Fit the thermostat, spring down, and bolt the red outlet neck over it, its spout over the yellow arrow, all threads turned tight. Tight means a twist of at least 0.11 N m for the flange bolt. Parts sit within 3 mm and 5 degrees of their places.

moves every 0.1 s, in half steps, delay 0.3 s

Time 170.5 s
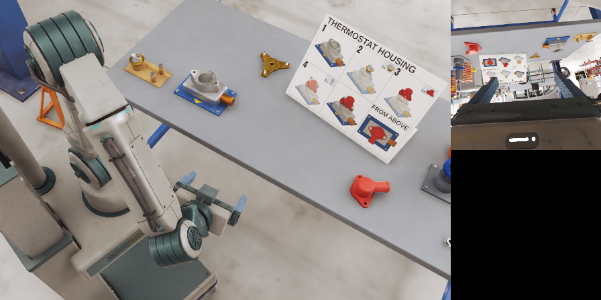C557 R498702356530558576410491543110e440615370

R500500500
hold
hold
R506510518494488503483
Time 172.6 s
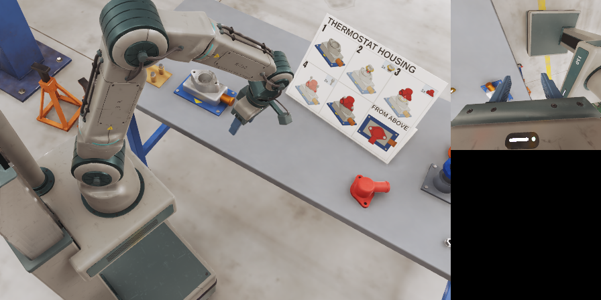C557 R514729421475597500439484422058e465621390

R470526605498456482500
R464526606500456484500
R456526605503458486500
R451524601503460486500
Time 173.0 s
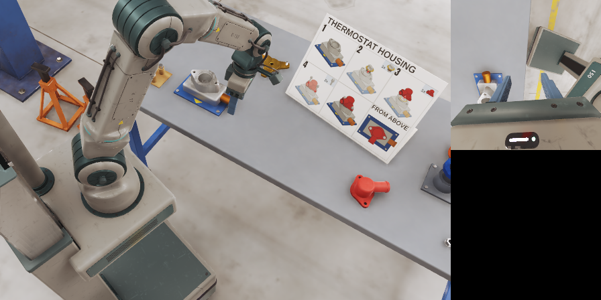C557 R511735444489599490467487406058e469624400

R445522598505460485500
R439524596505460487500
R432524591505460489500e493516551
R428524587505462489500e489518551
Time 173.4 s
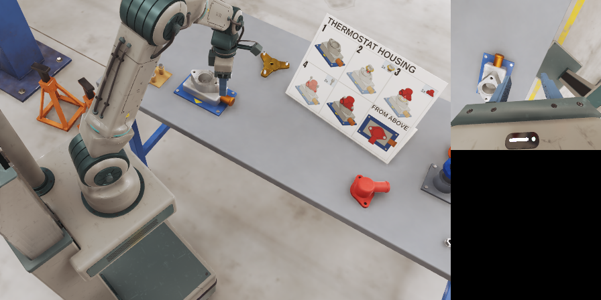C557 R501740465503599489496489401058e468627411

R424524584507464489500e483516550
R417524580507464491500
R413522575507464493500
R410522571509464493500
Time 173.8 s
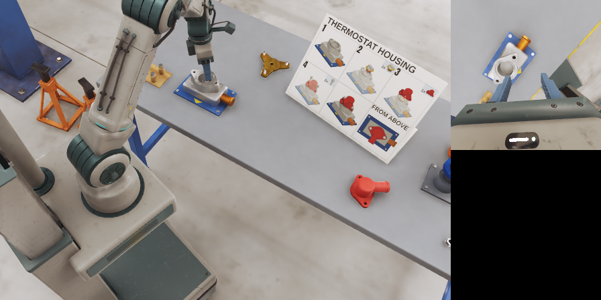C557 R490745482512599494520491402058e467630420

R406522565509464493500
R401522562510466495500
R397522556508466495500e466518541
R396522550508466497500
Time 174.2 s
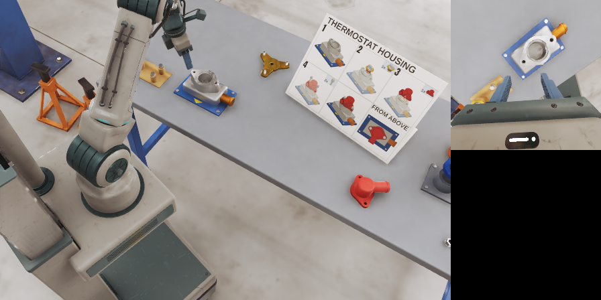C557 R470750500519598504547495412058e459634432

R394522544508466497500
R391520541510468497500
R391520539510468497500
R399518536508470499500
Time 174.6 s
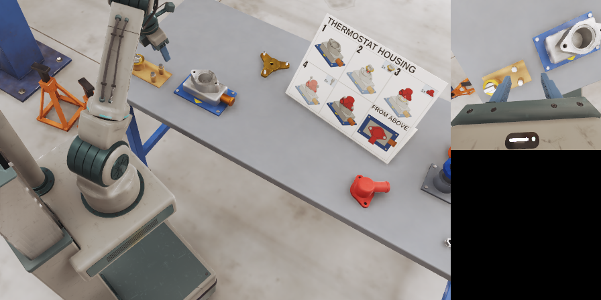C557 R449755511520597514567497426058e451638441

R422514528506478499500
R450510519504486500500e484514518
R477504508
R494502503
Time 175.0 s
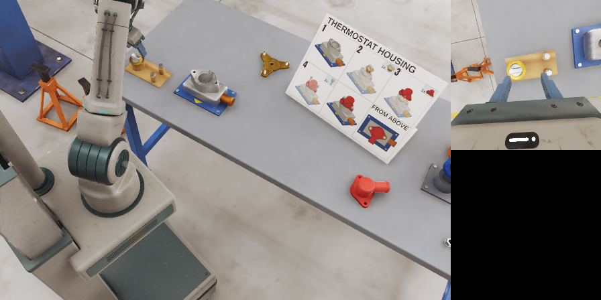C557 R427759520517596524582500442058e441642448

hold
hold
R511514505500500498500
R519532510
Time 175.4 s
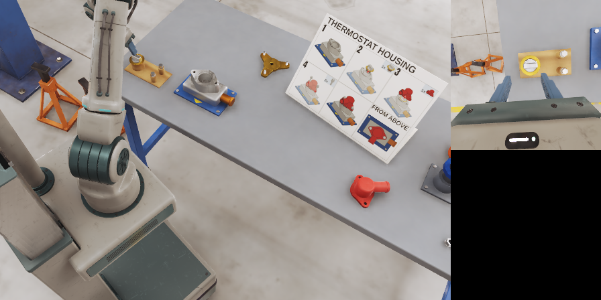C557 R422760521517595526584500445058e441643449

R525550514500500498500
R526558516500500498500
R519548514
R509532509
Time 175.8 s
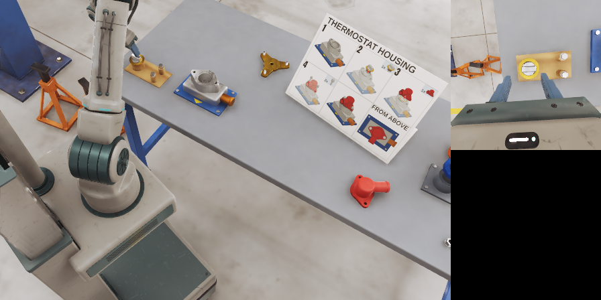C557 R426766523518595525584499445058e441647452

R502514504
hold
hold
hold
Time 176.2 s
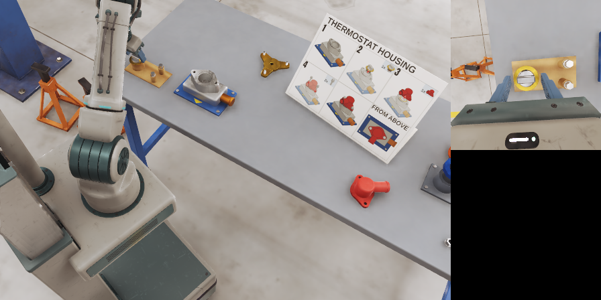C557 R428774525519595525584498446058e441652456

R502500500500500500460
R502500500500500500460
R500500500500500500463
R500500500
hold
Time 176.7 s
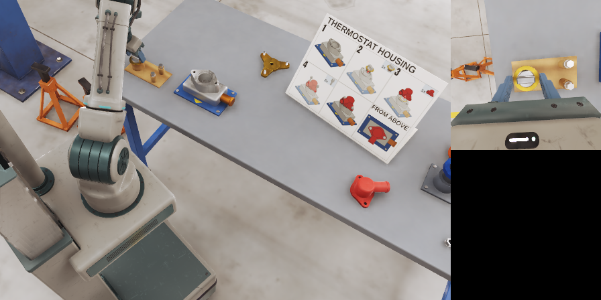C557 R428774525519595525584498446035e441652456

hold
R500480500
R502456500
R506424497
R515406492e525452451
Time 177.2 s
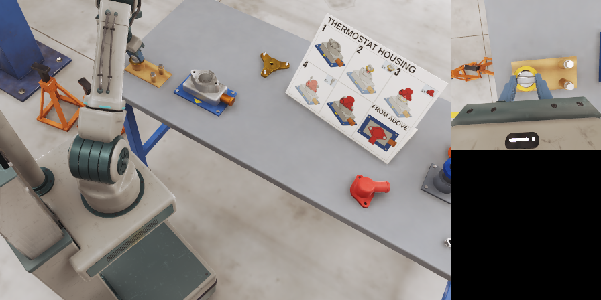C557 R428773525519595525584498446035e441651456

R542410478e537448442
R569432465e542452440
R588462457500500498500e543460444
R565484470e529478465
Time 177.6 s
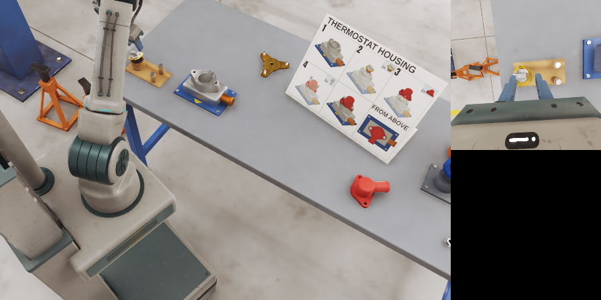C557 R432756523519595526584498446012e446642446

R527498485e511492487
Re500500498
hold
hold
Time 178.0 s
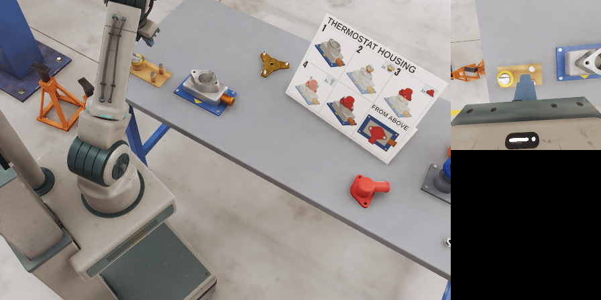C557 R445750517519595526584498445000e452636438

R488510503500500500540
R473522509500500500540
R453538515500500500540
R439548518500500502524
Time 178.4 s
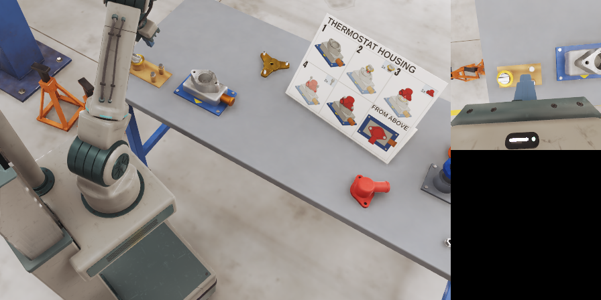C557 R444751517519595525584498445003e451637439

R434556520498502502500
R440560522
R464560522
R490556517
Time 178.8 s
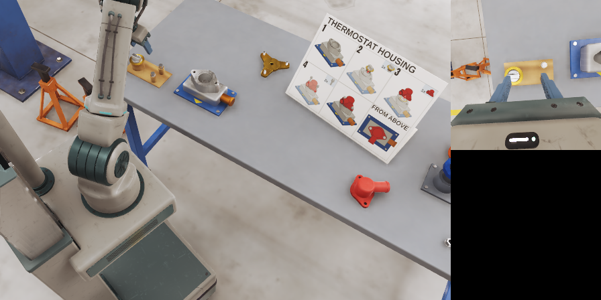C557 R432761521519595525584498445058e445643448

R503542512
R505528506
R500512502
R502504500
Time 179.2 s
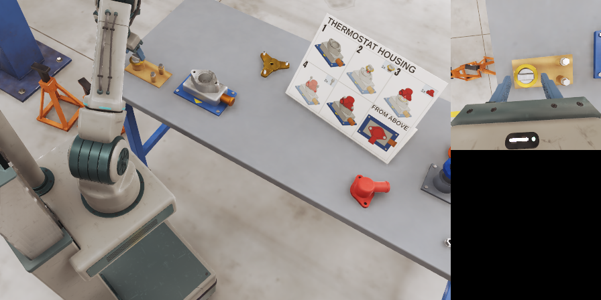C557 R428772525519595524583497445058e441651455

hold
R502500500500500500460
R500500500500500500460
R500500500500500500460
